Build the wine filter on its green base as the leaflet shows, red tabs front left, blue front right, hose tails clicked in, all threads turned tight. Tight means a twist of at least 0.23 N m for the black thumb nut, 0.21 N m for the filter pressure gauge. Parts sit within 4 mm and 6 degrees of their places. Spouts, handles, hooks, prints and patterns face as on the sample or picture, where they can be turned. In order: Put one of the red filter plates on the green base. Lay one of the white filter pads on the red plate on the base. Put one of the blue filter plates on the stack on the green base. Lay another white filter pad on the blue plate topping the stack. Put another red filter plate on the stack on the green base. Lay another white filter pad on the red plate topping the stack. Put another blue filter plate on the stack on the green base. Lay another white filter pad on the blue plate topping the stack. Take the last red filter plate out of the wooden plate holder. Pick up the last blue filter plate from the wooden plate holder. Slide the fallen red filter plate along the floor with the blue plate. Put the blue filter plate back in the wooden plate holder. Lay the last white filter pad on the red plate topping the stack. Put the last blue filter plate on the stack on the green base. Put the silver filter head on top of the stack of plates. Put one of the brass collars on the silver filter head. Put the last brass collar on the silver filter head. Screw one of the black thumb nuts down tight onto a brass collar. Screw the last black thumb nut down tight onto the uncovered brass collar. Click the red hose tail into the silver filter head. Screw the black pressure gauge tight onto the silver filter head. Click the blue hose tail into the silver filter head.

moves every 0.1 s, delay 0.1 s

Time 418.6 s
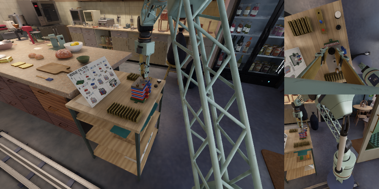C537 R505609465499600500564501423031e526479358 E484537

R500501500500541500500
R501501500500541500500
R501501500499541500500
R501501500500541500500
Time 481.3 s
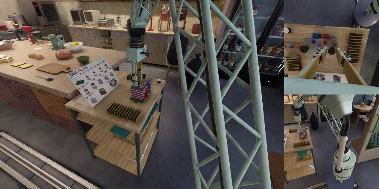C537 R492609437500600500460500408042e522466338 E484537

R500499500501460500500
R500500500501460500500
R500500500500460499500
R500500500500460499500
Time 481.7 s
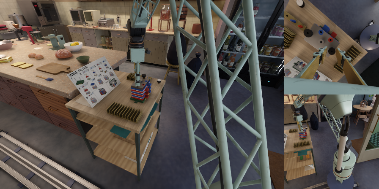C537 R492609437499600501520501402042e522466338 E484537

R500500500500460500500
R500499500500459500500
R500500501500459500500
R500500500500460500500
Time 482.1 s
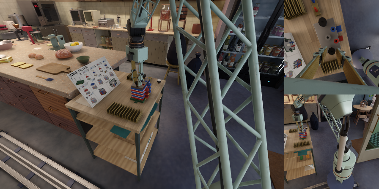C537 R492609437500600501573501431042e522466338 E484537

R501500500501460500483
R500501500500465500500
R500500499500472500500
R500500500500483500500
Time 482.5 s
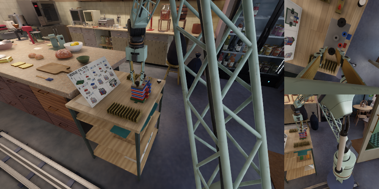C537 R492609437500600501599501483032e522466338 E484537

hold
R500500500500499499493
R500500500500500499504
hold
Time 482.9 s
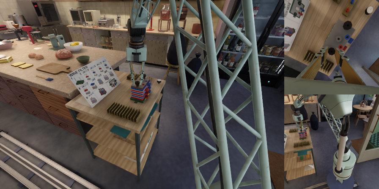C537 R492609437499600500600501499031e522466338 E484537

R500500500500506500500
R500500500500515500500
R500500500500525500500
R500500500500534500500
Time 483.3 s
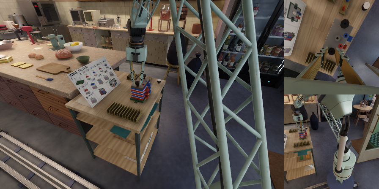C537 R492609437499600501599501483031e522466338 E484537

R500500500500539500500
R500500500500540500500
R499500500500540500500
R499500500500540500500
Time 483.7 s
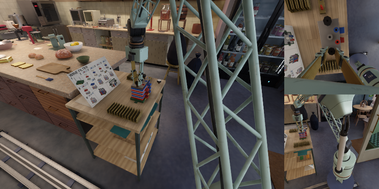C537 R493609437500600501573501432031e522466338 E484537

R499500500500541500500
R499500501500541501500
R499500501500540501500
R499500501500540501500
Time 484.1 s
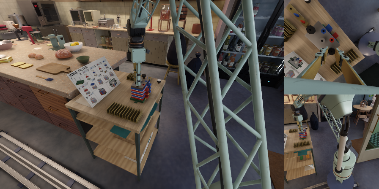C537 R493609437500600501520501402031e522466338 E484537

R499500501500540501500
R499500501500541501500
R499500501500541501500
R499500501500540501500
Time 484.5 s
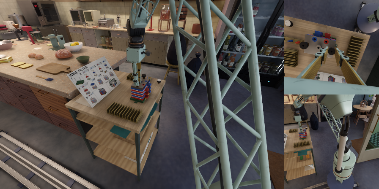C537 R493609436501600501460501409031e521466338 E484537

R499500501500540501500
R499500501500540501500
R499500502500541501500
R499500502501540501500
